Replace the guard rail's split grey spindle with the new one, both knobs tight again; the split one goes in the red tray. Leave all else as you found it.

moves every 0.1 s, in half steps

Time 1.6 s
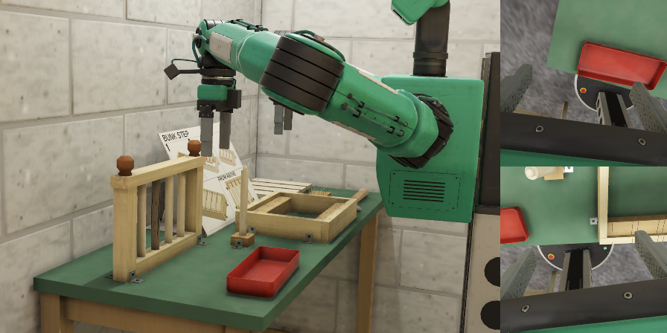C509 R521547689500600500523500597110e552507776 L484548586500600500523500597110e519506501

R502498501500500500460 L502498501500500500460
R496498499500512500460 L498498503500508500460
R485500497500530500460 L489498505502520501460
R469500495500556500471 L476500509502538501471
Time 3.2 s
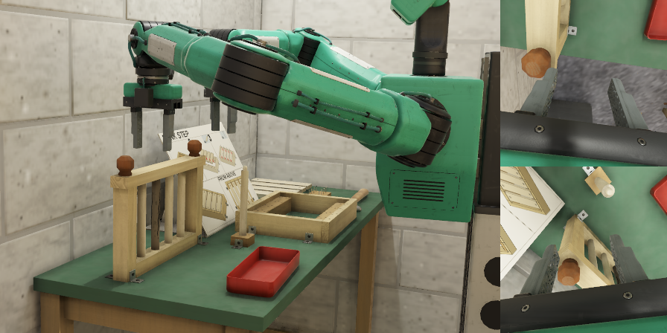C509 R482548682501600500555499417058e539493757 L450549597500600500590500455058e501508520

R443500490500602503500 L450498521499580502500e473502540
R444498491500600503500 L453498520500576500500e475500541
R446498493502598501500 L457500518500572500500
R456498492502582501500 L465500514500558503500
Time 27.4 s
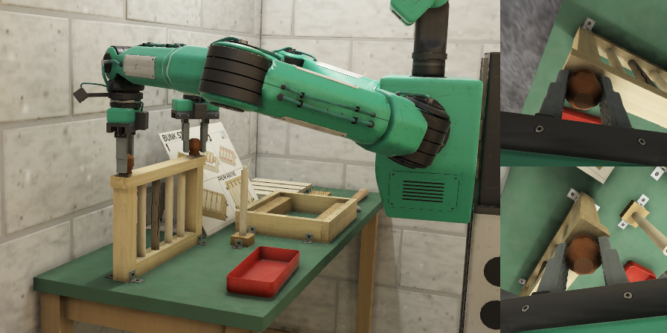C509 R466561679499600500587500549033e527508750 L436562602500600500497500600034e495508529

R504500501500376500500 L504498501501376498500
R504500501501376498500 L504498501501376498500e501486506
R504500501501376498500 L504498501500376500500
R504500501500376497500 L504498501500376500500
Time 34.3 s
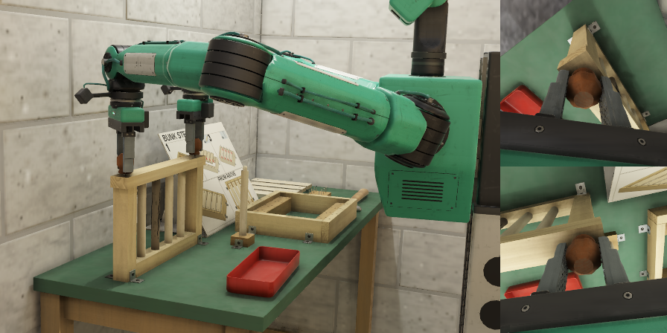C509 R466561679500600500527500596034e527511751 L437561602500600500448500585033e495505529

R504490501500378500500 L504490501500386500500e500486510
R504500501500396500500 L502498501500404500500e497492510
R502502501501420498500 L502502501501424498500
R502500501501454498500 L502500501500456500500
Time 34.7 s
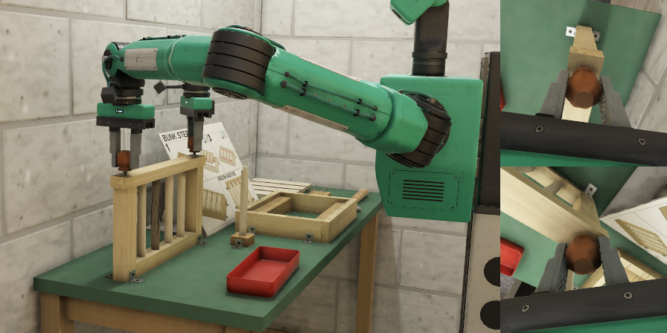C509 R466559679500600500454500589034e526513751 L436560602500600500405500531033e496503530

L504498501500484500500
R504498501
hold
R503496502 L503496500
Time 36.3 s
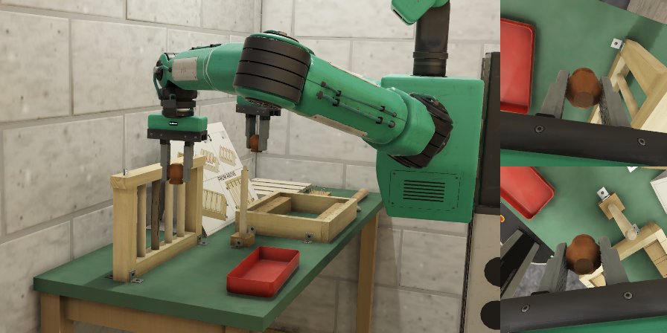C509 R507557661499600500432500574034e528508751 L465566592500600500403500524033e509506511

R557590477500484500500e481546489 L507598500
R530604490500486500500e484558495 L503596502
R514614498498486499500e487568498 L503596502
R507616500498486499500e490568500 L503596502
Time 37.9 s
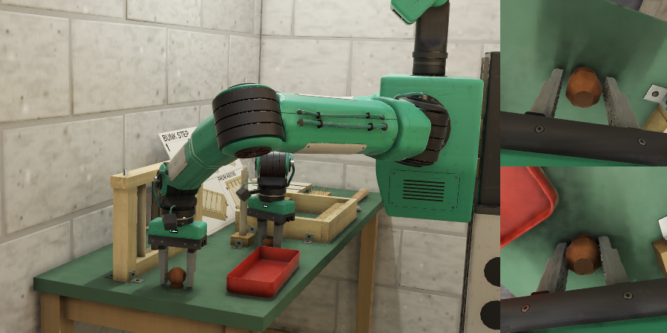C509 R515617657500600500421500562034e523543748 L465618592500600500403500524050e501525515

R503498502
hold
hold
R502498501
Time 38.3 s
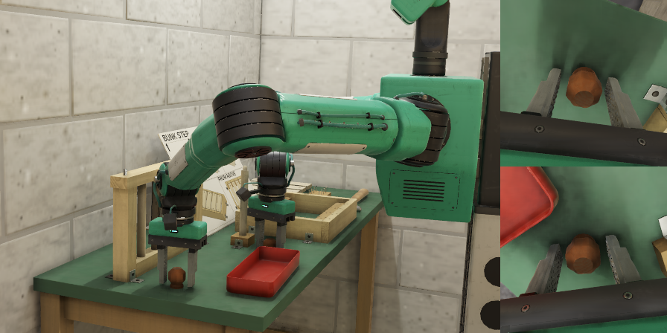C509 R515617657500600500421500562050e523542748 L465618592500600500403500524050e501525515

hold
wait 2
R502480501 L502478501
R502456501 L502456501
R502428501 L502426501
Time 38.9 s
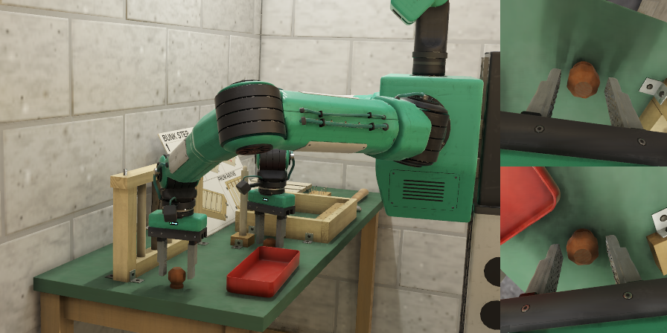C509 R515612657500600500421500562050e523540748 L465612592500600500403500524050e501523514

R503408500499500502500 L503406500e513464492
R501396498494500505500 L503392500499502502500e515456493
R495396494490504510496 L503392502e514458495
R478404479484520515500 L501392508500504500500
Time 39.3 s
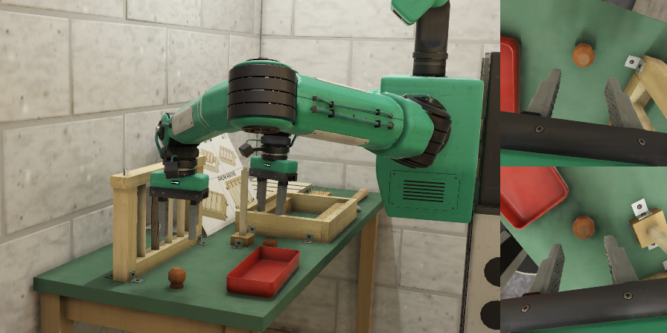C509 R514591656495600495423499564046e524529751 L465591592499600500403499525050e505515512

R458418459479538522500 L501394516498506499512
R435442440476556529500 L499400532498506499500
R422462430476568537500 L497408552500504500500e479456542
R416474431479572542500 L496420569500504500500e470456558
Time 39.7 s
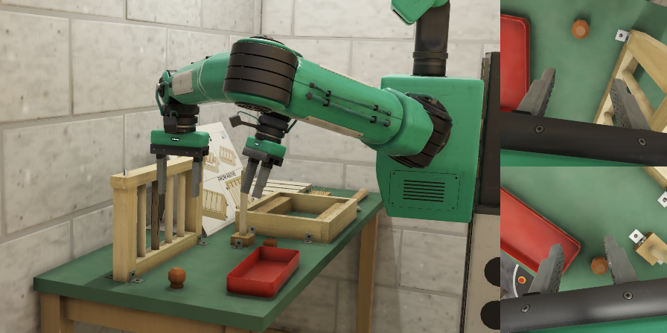C509 R500580643469594486457499590046e521524746 L464570600500600500404500529062e504507515

R415474433482574544500 L497430582500506500500e466456570
R416474436488574546500 L498436588
R418474440496574546500 L494440590500504500500
R417480451503566547500 L484452593500506500500
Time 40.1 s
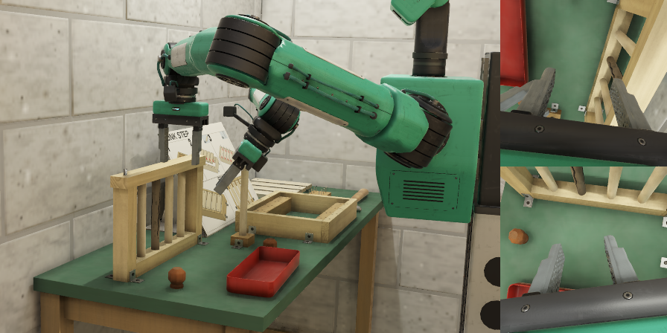C509 R482575630438578506509500600046e513520722 L462558618500600500405500532062e498498530

R416490466507556548500 L475468595500506500500
R412506488511540545500 L465490596e465490596
R417520508512524541500 L459508586500504500500e469500589
R434522519512512531500 L463514564
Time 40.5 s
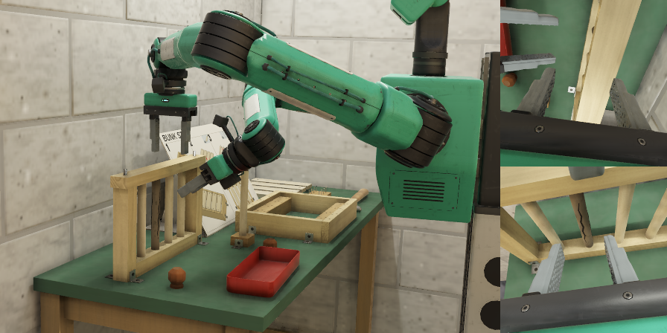C509 R464577627422556528534500594046e510520702 L454556637501600499406501535062e490496550

R458518516507504520500 L474514543
R481508509505500511500 L489506519
hold
hold
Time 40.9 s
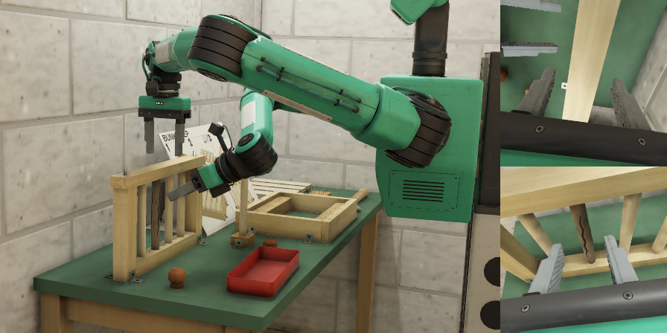C509 R460579629419550530535500594046e509521700 L451558640500600500406501535062e488497556

hold
hold
hold
R502498504 L502500501
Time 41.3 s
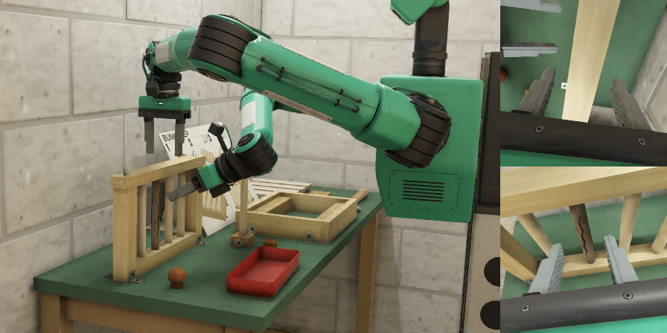C509 R460579629419550530535500594046e509521700 L451558640500600500406500535062e488497555

R500498503
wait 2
R503498502
hold
L502508501
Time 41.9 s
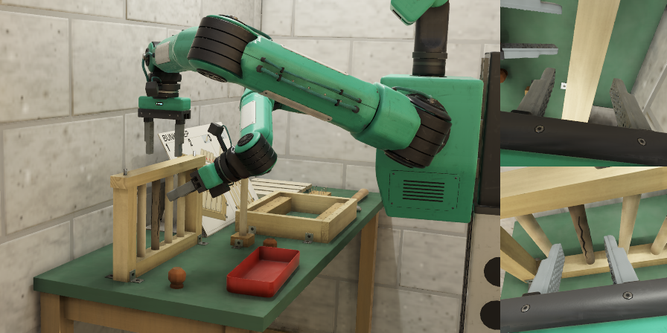C509 R460579629419550530535500594046e509521700 L451558640500600500406500535062e488497555

L500530503
L499550502
L502558501
L503554500
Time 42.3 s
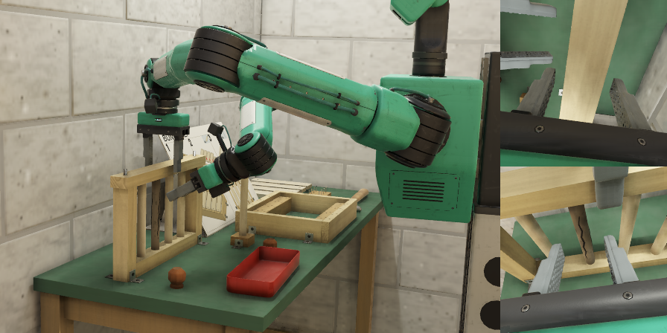C509 R460579629419550530535500594046e509521700 L451567640500600500406501535062e487502556

L504540501e495514504
L503522502e496508505
hold
hold
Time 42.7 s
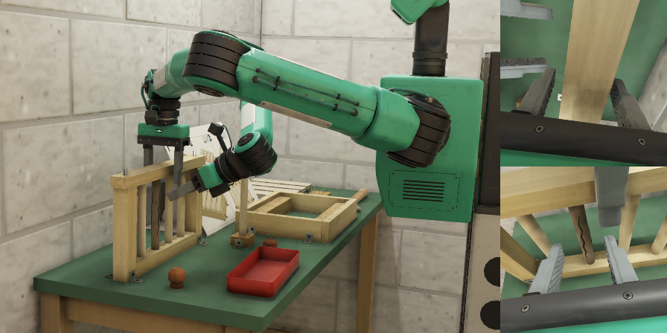C509 R460579629419550530535500594046e509521700 L451573640500600500406500535062e486504556

hold
L502498501502500501460
L502498501500500500460
L503498500500500500460
L503498500500500500490
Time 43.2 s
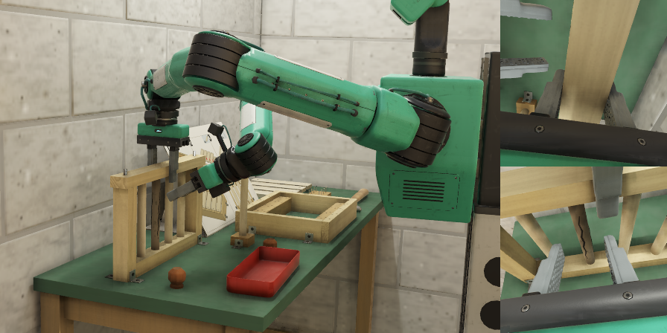C509 R460579629419550530535500594046e509521700 L451573640500600500406500535040e486504555

L502498501500500500490
L503498502500500500490
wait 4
L502484501
L502470501
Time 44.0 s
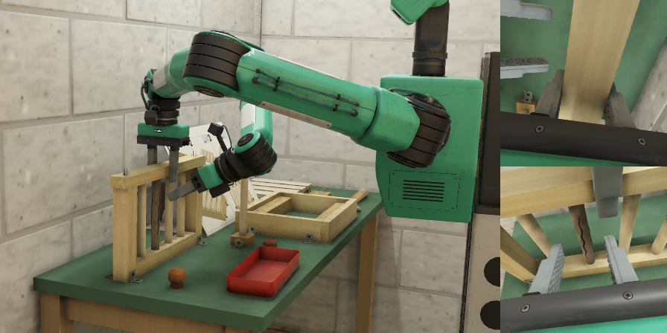C509 R460579629419550530535500594046e509521700 L451573640500600500406500535040e486504555

L502456501
L504446501
L504436501
L501430496e510470503
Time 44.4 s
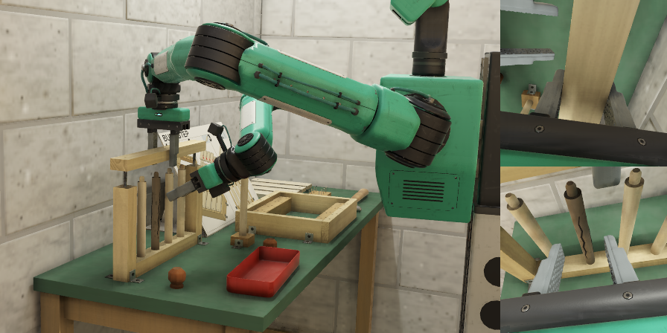C509 R460579629419550530535500594046e509521701 L451562640500600500406500535040e487500555

L492436470e515474483
R502500501 L482448437e518482459
R490506503 L475470409
R477514508 L470486396
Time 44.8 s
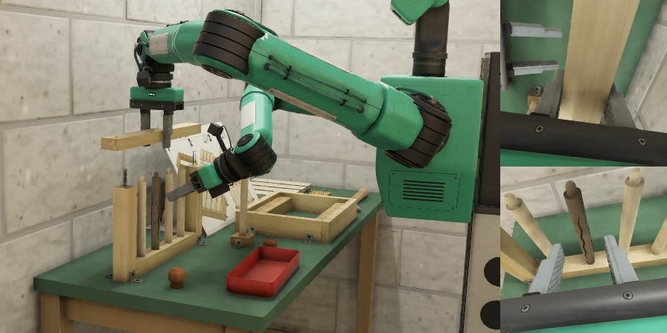C509 R459579629419550530535500594046e509521700 L447552629500600501406500535040e491496546

R467522515 L469494390
R463524517 L468494392
R465522517 L469494393e525514439
R472516514 L469494393e526510445
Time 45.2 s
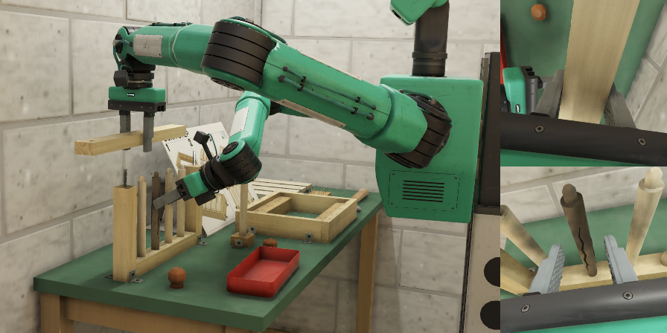C509 R451584632419550530535500594046e509524702 L440552605501600501406500535040e497500531

R479512512 L470494392499500502500e525516446
R484508508500500500460 L469496390e524518451
R494506505500500500460 L469496393e524514458
R500500503499500502463 L469494393
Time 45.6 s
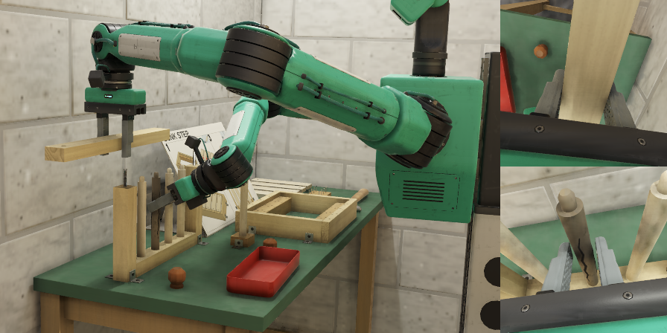C509 R447587633419550530535499594018e509525702 L434551582500600501407500536040e503502520

L471494394497500500500
R502498501500500500500 L472494400
R502498501 L478494422
L485496447
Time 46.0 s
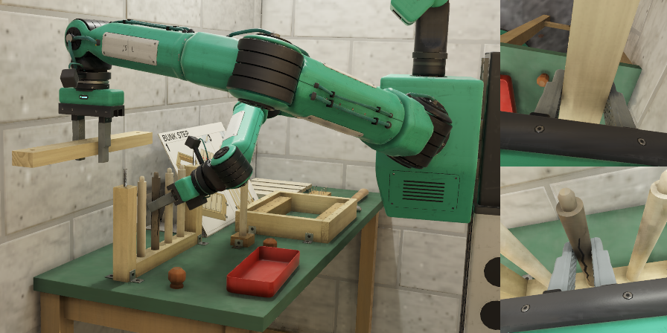C509 R447587633419550530535500594017e509525702 L428551561500600500407500536040e507506513

L495496476
hold
hold
hold
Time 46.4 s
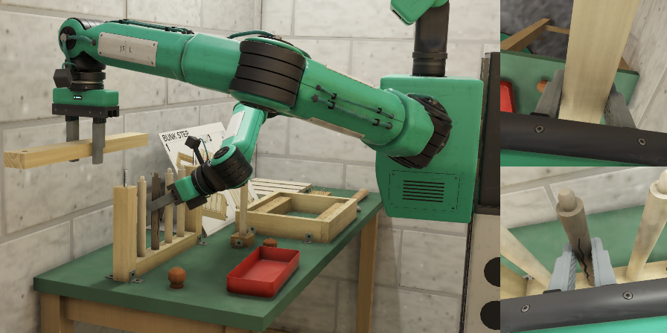C509 R447587633419550530535500594017e509525702 L427551558500600500407500536040e507506512

hold
hold
hold
R504496501
L503494502
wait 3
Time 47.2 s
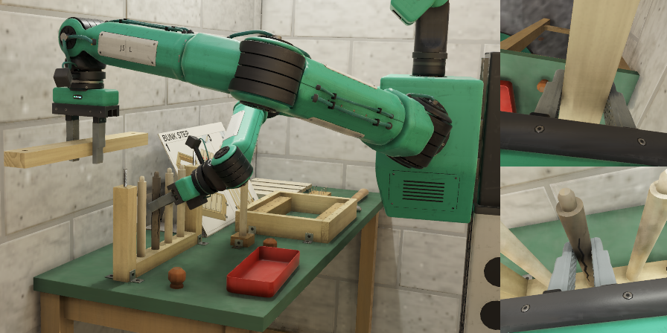C509 R447587633419550530535500594017e509525702 L427551558500600500407500536040e507506512

R502484501
R503470500
R507456500498500499500
R517450497498500496500e502480507
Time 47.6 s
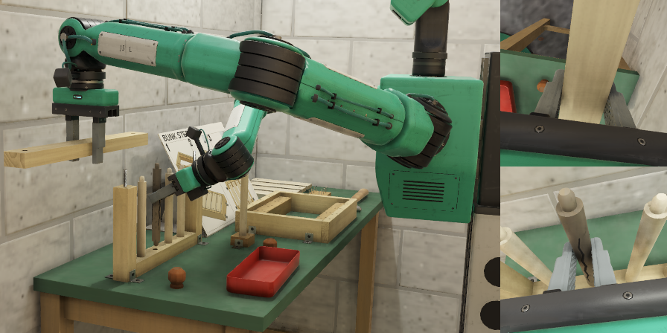C509 R448580633419551530535500594017e509522703 L427551558500600500407500536040e507506512

R548460485494500488500e501486506 Le499494504
R580476472491502478500e500498500
R593494471486508468500
R587510479484516461500
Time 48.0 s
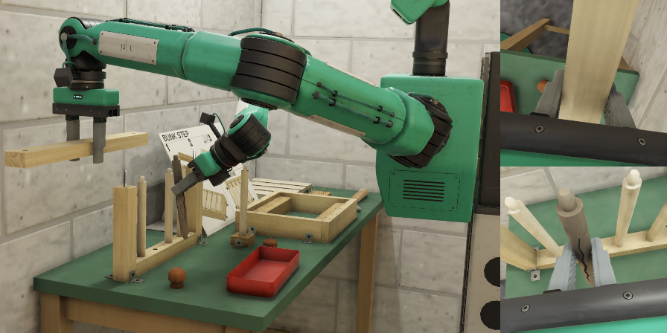C509 R463576628431566528538500592017e510521704 L427551558500600500407500536040e507505512

R575522486481522459500
R567526490478524456500e498524496
R563524492476526458500e499516504
R563522492475526459500e498526509
